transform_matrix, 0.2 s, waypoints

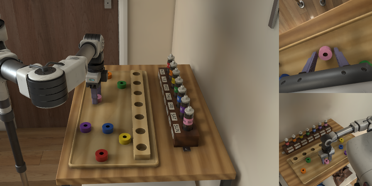R 531 178 26, 0 0 -100, -15 99 0, 51. Base. Camera 939 -804 696, -20 83 -53, 97 25 2
matrix: -0.989 -0.149 0.003 0.531 -0.149 0.989 -0.003 0.178 -0.002 -0.003 -1.000 0.026; gripper: 0.051
base: 0.000 0.000 0.000

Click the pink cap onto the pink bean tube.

matrix: -0.989 -0.148 0.006 0.531 -0.148 0.989 0.002 0.178 -0.006 0.001 -1.000 0.026; gripper: 0.014
